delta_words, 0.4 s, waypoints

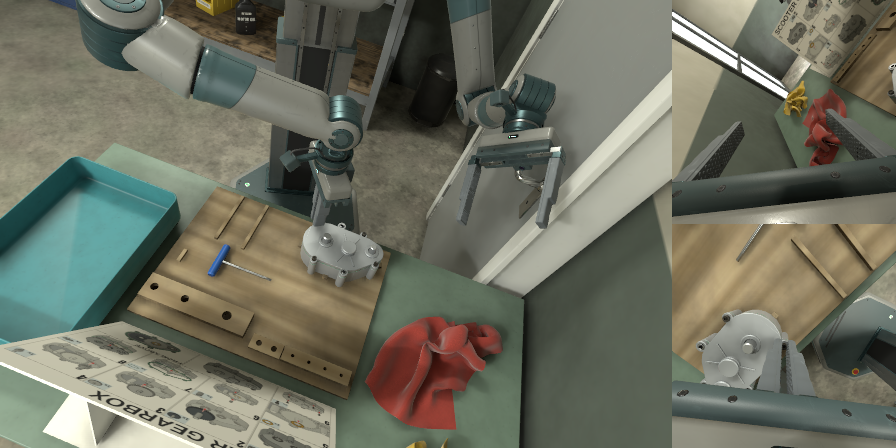R 83 680 518, 0 100 0, -29 0 96, 8. L 375 489 413, -28 36 -89, -57 68 46, 128. Base. Camera 757, 14 79 59, 98 -18 0

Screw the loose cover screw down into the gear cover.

R left 1 up 1 ccw 31 open 15 L right 0 tipaway 0 B500500500
